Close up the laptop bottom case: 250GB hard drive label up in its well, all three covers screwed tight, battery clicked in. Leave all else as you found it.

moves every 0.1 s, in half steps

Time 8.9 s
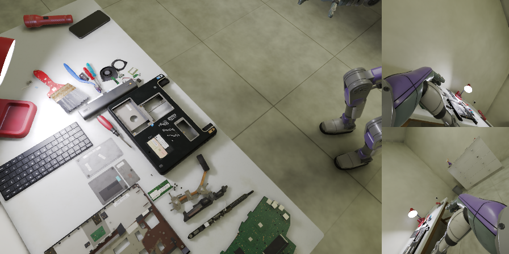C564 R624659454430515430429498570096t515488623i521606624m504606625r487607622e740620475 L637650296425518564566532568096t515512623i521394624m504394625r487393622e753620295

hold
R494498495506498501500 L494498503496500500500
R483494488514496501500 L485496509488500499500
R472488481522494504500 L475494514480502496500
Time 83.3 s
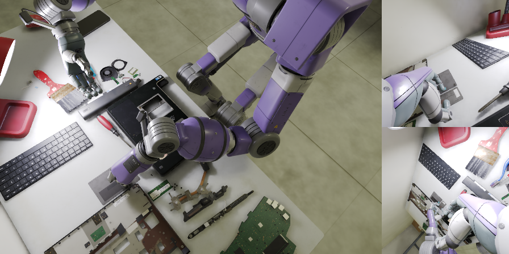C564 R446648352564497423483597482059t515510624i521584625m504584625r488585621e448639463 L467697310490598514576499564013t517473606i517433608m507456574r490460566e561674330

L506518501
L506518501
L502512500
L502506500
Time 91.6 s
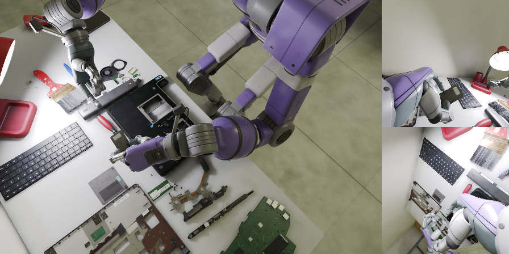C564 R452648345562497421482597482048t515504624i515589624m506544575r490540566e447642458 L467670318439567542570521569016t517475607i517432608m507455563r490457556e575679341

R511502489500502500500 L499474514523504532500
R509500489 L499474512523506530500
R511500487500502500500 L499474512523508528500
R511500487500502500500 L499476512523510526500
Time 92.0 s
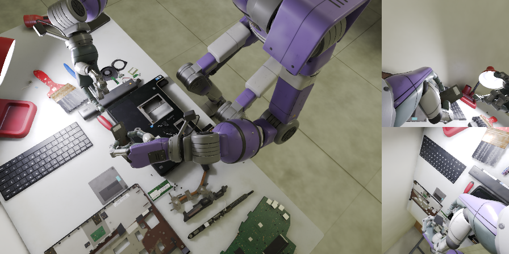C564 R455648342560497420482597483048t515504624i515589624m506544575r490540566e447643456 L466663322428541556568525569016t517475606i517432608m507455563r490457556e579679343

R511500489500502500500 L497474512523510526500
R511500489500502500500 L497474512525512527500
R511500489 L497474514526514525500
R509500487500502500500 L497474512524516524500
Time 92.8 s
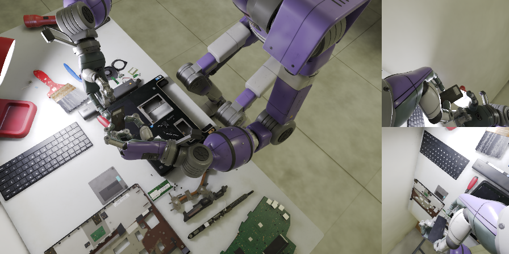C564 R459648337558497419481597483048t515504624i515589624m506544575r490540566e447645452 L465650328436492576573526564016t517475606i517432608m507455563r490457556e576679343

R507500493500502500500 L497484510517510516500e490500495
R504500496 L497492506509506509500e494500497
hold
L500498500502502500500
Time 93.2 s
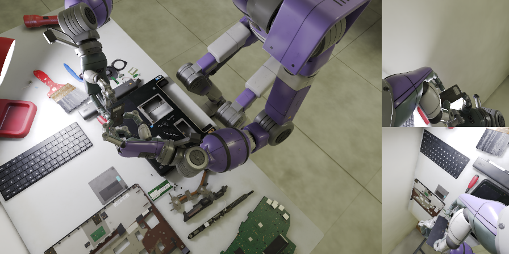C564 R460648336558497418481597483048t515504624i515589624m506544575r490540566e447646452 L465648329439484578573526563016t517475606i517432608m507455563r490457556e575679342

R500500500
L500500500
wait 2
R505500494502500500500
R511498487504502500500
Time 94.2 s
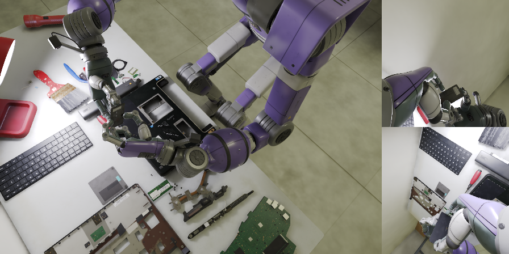C564 R464648331556499417481597486048t515504624i515589624m506544575r490540566e447647446 L465648329440484578574526562016t517475606i517432608m507455563r490457556e575679342

R509500491
Lt499493498i502510496
hold
Ri499501501
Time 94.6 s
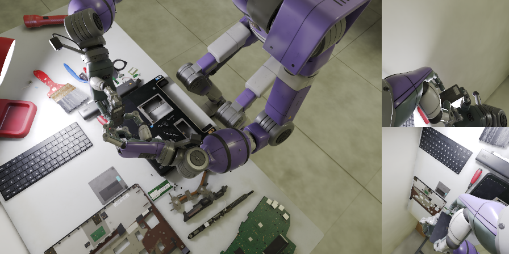C564 R464648331556499417481597486048t515503624i516589624m506544575r490540566e447647445 L465648329440484578574526562016t517475607i517432608m507455563r490457556e575679342

hold
hold
R504500496500500500500t500503496i500495493
R507500495t500505493
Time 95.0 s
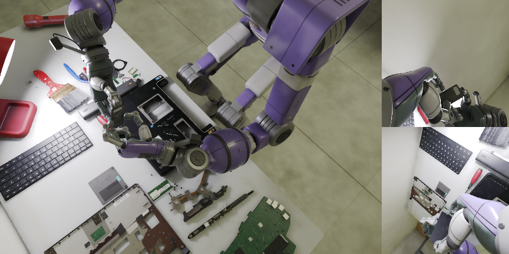C564 R464648331556499417481597486047t515504623i515589624m506544575r490540566e447647445 L465648329440484578574526562016t517475607i517432608m507455563r490457556e575679342

R507500495t500505493i500496492
R505498494t500505494i500501502
Rt500505501i500494502m500500499r500500499
Rt500507502i500490501m500500497r500500497 L500498504500500502500
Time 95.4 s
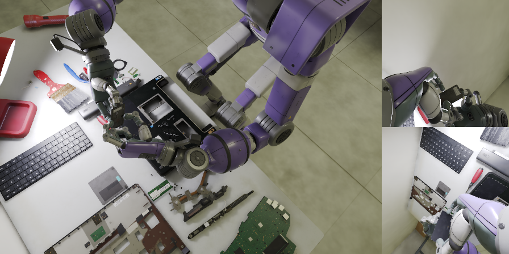C564 R465648330556499417481597486045t515506617i515588620m506544574r490540566e447648445 L465648329440484578574526562016t517475607i517432608m507455563r490457556e575679342

R502502498i501489499
Rt501508499i501491498m500500497r500500497 L498500504
Rm500500497r500500497
hold
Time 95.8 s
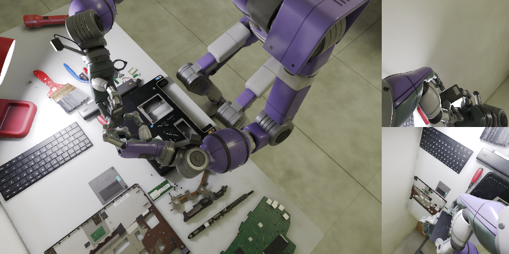C564 R465648330556499417481597486044t515507619i515588619m506544570r490540562e447648445 L465648329440483578574526563016t517475607i517432608m507455563r490457556e575679342

Rm501500497r500500497 L500500500
hold
Rm500500497r500501498
hold
Rt500506499m500500497r500501499 L500500500
hold
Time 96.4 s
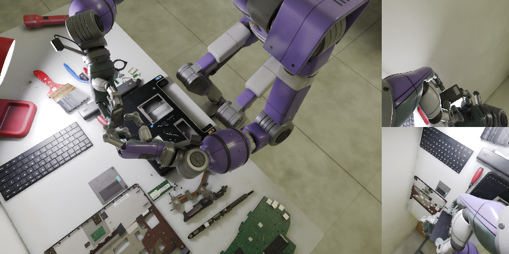C564 R465648330556499417481597486044t516508619i515589619m506544566r490541559e447648444 L465648328440483578574526562016t517475607i517433608m507455563r490457556e575679342

Rr500501499
hold
Li501509496
Lt500496499i501504499
Lt500501500i501500500
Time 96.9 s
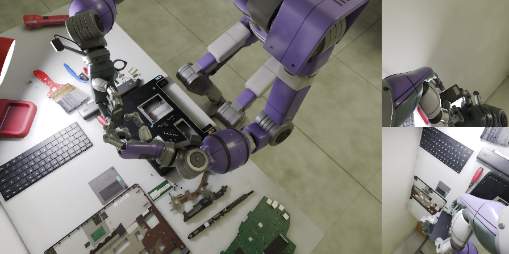C564 R465648330556499417481597486043t516508619i515589619m507544564r490542558e447648444 L465648328440483578574526562016t517475607i517432608m507455563r490457556e575679342

Li500499500
Lt500502500i500498500
Lt499503500i499497500
Lt499504500i499496500
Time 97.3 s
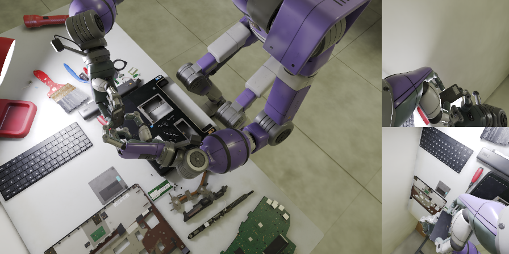C564 R465648330556499417481597486043t517508619i515589619m507544564r490542558e447648444 L465648328440483578574526562020t517478607i517430608m507455563r490457556e574679342

Lt499508500i499493499m500501505r500501504
Lt499505500m500500506r500501505
Rt498505498 Lt500502500m500500506r500501505
Li500499500m500500506r500501505
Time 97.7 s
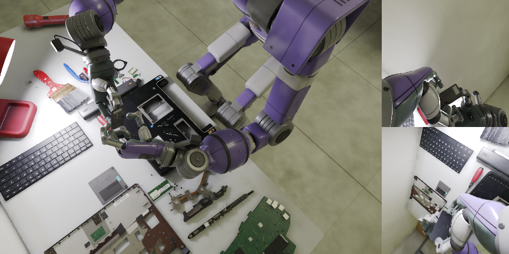C564 R465648330556499417481597486043t517508619i515589619m507544564r490542558e447648444 L465648328440483578574526562029t516483607i516424607m507456569r490458561e574679342

Lr500501505
Lm500501504r500501504
L502500498
L506500497
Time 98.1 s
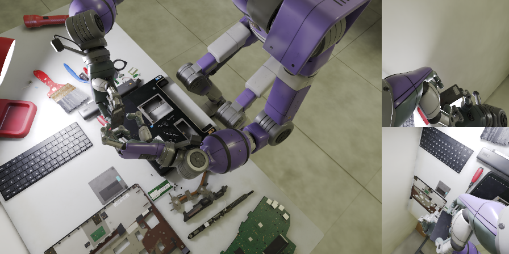C564 R465648330556499417481597486043t516508619i515589619m507544564r490542558e447648444 L465648328440483578574526562028t516483607i516424607m507457574r490460566e575679342

L516502483
L527506467
L528508465
L519506476
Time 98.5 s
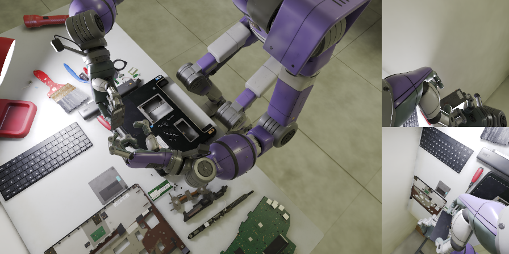C564 R465648330556499417481597486043t516508619i515589619m507544564r490542558e447648444 L470649322440483578574526562028t516483607i516424607m507457574r490460566e577678340

L507504489
L502502496
hold
hold
hold
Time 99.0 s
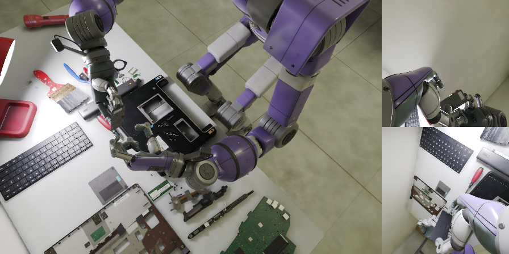C564 R465648330556499417481597486043t516508619i515589619m507544564r490542558e447648444 L471650321440483578574526562028t516483607i516424607m507457574r490460566e577678340

R504504500495494506500 L509502489
R508506503491486511500 L521504476
R514510503488478517500 L525508466494498497500
R516512504486474521500 L526510464486494495500
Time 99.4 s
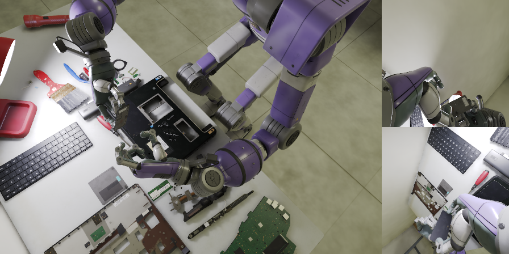C564 R468650331566499424474594477043t516508619i515589619m507544564r490542558e448648445 L475651316439486578573527562028t516483607i516424607m507457574r490460566e579678338

R518514504484472522500 L521508468483492492500
R518514504484472522500 L516506478483492492500
R518514504484472522500t498505499 L514506483481492492500
R516514504484472522500 L512506483481492490500
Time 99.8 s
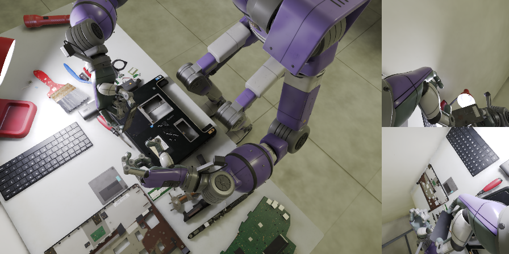C564 R471653332578503437467586462043t516508619i515589619m507544564r490542558e449650444 L478653312434498575571531563028t516483607i516424607m507457574r490460566e584676335

R516512504484472522500 L510504485481492490500
R518512502484472522500 L509504487481492492500
R518512502484472522500 L509506487481492492500
R518512504486472523500 L509506487481492492500
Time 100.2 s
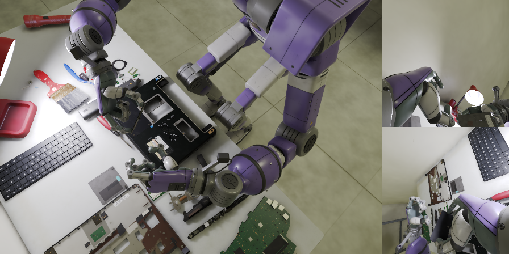C564 R476656333589511456463573443044t515508619i515589619m507544564r490542558e449651442 L480655308430515570570536562028t516483607i516424607m507457574r490460566e588674331

R518512504486474523500 L507504489481492492500
R520512504484472522500 L507504489481492492500
R520512504484472522500 L507504489481492490500
R518512502484472522500 L507506489483492490500
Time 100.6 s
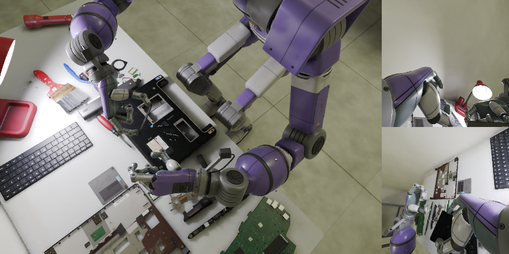C564 R480659335594522473465560428044t515508619i515589619m507544564r490542558e449652440 L481656305428529562569540561028t516483607i516424607m507457574r490460566e593672329

R520510502484472522500 L507506491483492492500
R520510504484472522500 L507504491481492492500
R520512504484472522500 L507504491481490492500
R520512504486472523500 L507504491481490492500
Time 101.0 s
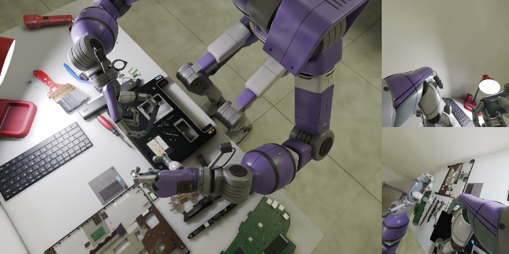C564 R484662336593536489473545415044t515508619i515589619m507544564r490542558e450652436 L483658303426541553567544560028t516483607i516424607m507457574r490460566e596670327

R522510504486474521500 L507506491481492492500
R522510502484474522500 L507506489481492490500
R522512504484472522500 L507506489481492490500
R522510504484472522500 L507504491481492492500
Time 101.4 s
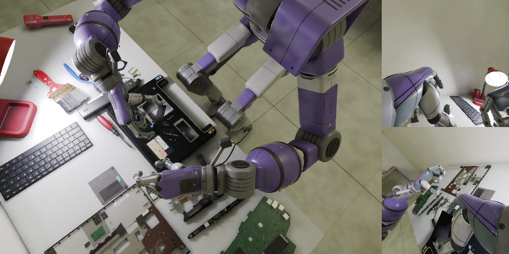C564 R489665337587550502484531406044t515508619i515589619m507544564r490542558e450652433 L484659300426553542567548557028t516483607i516424607m507457574r490460566e600667325

R522510504484472522500 L507504491481492492500
R522510504484472522500 L507506491481492492500
R522512504486472523500 L507506491481492490500
R524510504486472523500 L507506491481492490500
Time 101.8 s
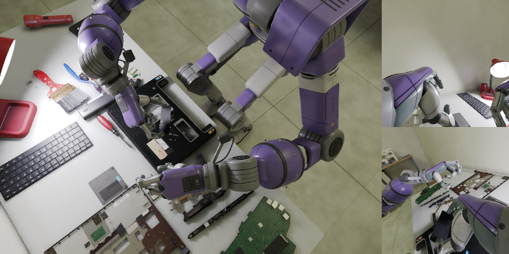C564 R493668338575565512500519402044t515508619i515589619m507544564r490542558e450652429 L486661298428563529566552554028t516483607i516424607m507457574r490460566e601667325

R521510506484472520500 L505506490481492492500
R521512506484472520500e495494487 L505506490481492492500
R523512506484472522500 L507506491481492492500
R524510504484474522500 L507508491483492492500
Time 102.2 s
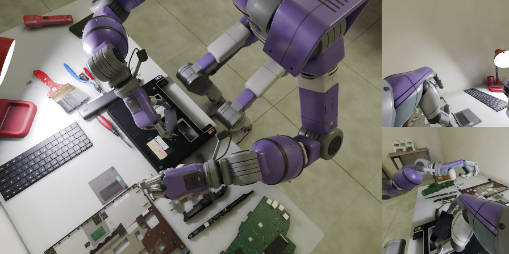C564 R497671340561578518518508402044t515508619i515589619m507544564r490542558e449651426 L487662295430570515566555550028t516483607i516424607m507457574r490460566e602668326

R523510506484474522500 L505506490481492492500
R523512506484472522500 L505506490481490490500
R523512506486472523500 L507506491481492490500
R523512506486472523500 L507508491481492492500
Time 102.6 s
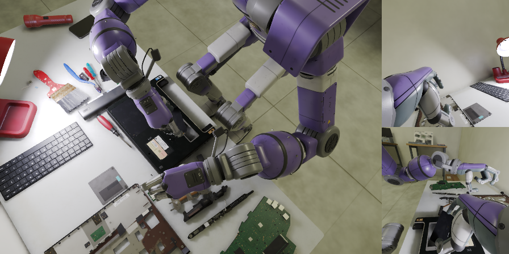C564 R502673341543588519537502407044t515508619i515589619m507544564r490542557e450651423 L489664292434575501567558546028t516483607i516424607m507457574r490460566e601669329

R523512506484472520500 L505508490481492492500
R525512509484472520500 L505506492481492492500
R525514509484472522500 L505506492481492490500
R523518508484472522500 L505508490481492490500
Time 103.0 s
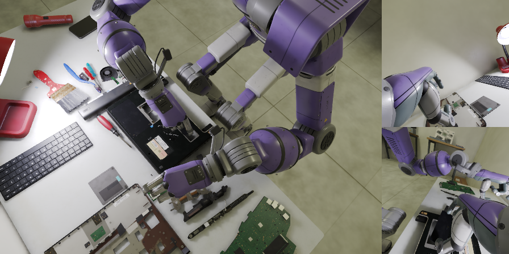C564 R506677343524596515556499417044t515508619i515589619m507544564r490542558e450651420 L490666290440579486568560542028t516483607i516424607m507457574r490460566e600671332

R523524508484472522500 L505508490481492492500
R521532508486474521500 L505508492483492492500
R516544506490482515500 L505506494485492492500
R510552503493490507500 L505506494486494495500
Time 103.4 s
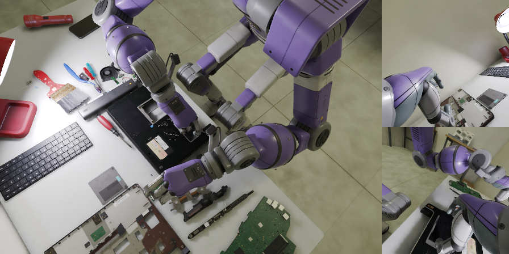C564 R509685344510599509568500427044t515508619i515589619m507544564r490542557e452653419 L491667288445579473569561538028t516483607i516424607m507457574r490460566e598673336

R504540500 L502504496492496497500
R500520500
hold
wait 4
R500502502
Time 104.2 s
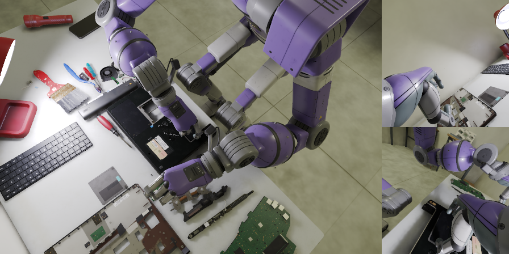C564 R510689344509599508569499427044t515508619i515589619m507544564r490542557e453655420 L491667287446579471569562538028t516483607i516424607m507457574r490460566e598673337

R498506502502502502500
R498510502
R498510502
R498510502
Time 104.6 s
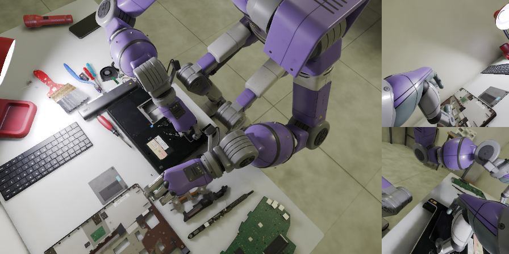C564 R509690344508599509568501427044t515508619i515589619m507544564r490542557e453655421 L491667287446579471569562538028t516483607i516424607m507457574r490460566e598673337

R498510500
R498512500
R500500500
hold
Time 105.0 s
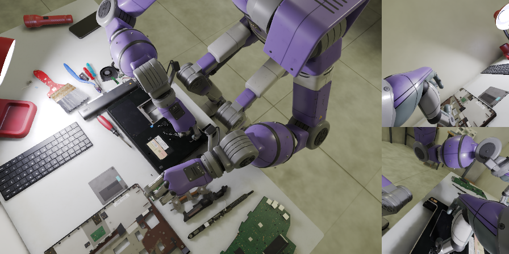C564 R509691344508599509568501427043t516508619i515589619m507544564r490542557e453655421 L491667287446579471569562538028t516483607i516424607m507457574r490460566e598673337

hold
hold
hold
hold
R500496500t500504499i501492500
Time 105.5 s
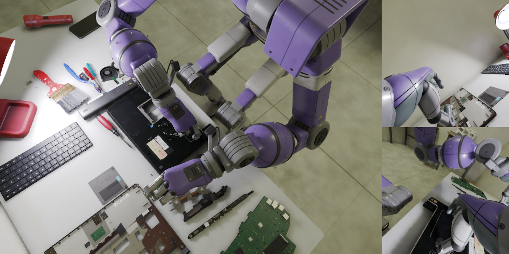C564 R509691345508599509568501427043t515508619i515589619m507544564r490542558e453655421 L491667287446579471569562538028t516483607i516424607m507457574r490460566e598673337

R500492500t500501500i500497500
R500490500t500499501i500501501
R500490500t500499502i500502502
R500492500t500498504i500503504
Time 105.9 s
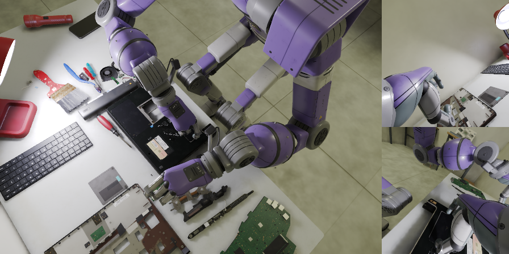C564 R509689344508599509568501427045t515507620i515591620m507544564r490542557e453655421 L491667287446579471569562538028t516483607i516424607m507457574r490460566e598673337

R500492500t501497504i500502505m500499504r500499503
R500494500i500499504m500500506r500499505
Rm500500506r500499506
Rt499499501m500500505r500499505
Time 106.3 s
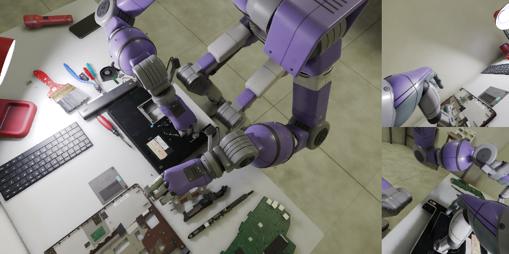C564 R509688345508599509568501427048t516504624i515591625m507544570r490541563e453654420 L491667287446579471569562538028t516483607i516424607m507457574r490460566e598673337

Rt499499500i500499500m500500504
Ri500499500r500500502
Rr500500501
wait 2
R493498509504502504500
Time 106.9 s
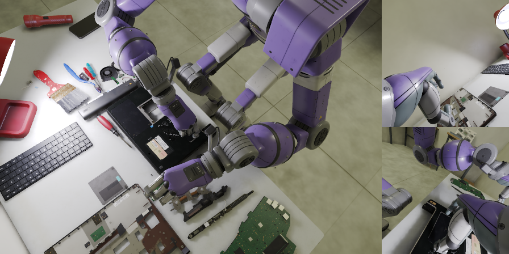C564 R509688344508599509568501427048t515503624i515590625m507544574r490540566e453654420 L491667287446579471569562538028t516483607i516424607m507457574r490460566e598673337

R484496520507502507500
R475496532509502511500
R472498535511504513500
R481504524
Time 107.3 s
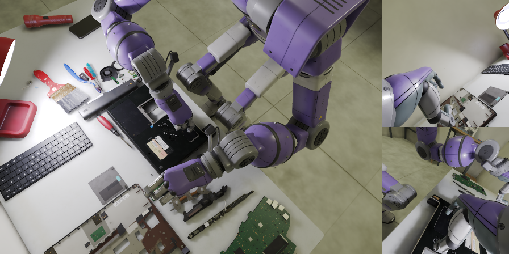C564 R505687350503599513567508426048t515503624i515590625m507544574r490540566e450652423 L491667287446579471569562538028t516483607i516424607m507457574r490460566e598673337

R491510509504500504500
R498510502
hold
hold
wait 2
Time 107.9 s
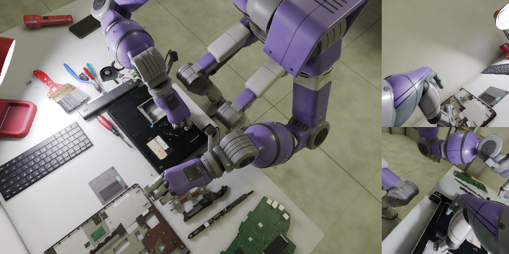C564 R503689352500599516566512426048t515503624i515590625m507544574r490540566e450652424 L491667287446579471569562538028t516483607i516424607m507457574r490460566e598673337

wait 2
R502504502
R504504504
R506504505
R508504505
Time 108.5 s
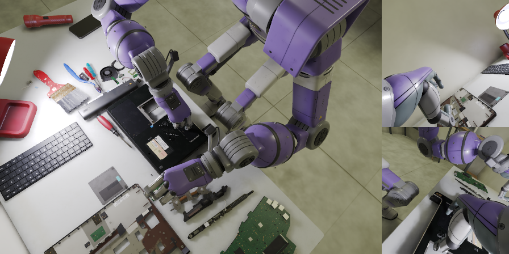C564 R504689352500599516566512426048t515503624i515590625m507544574r490540566e450652424 L491667287446579471569562538028t516483607i516424607m507457574r490460566e598673337

R508504503502500500500
R508504499
R509504495
R509504493
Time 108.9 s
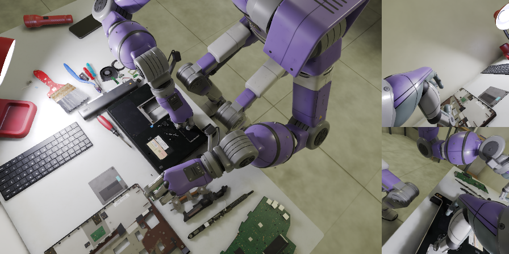C564 R505689352500599516566512426047t515503624i515587625m507544574r490540566e451653423 L491667287446579471569562538028t516483607i516424607m507457574r490460566e598673337

R509504495i501503500
R506504501i501504500
hold
Ri501505500
hold
Ri500505500
Ri500505500
R502508500i500505500
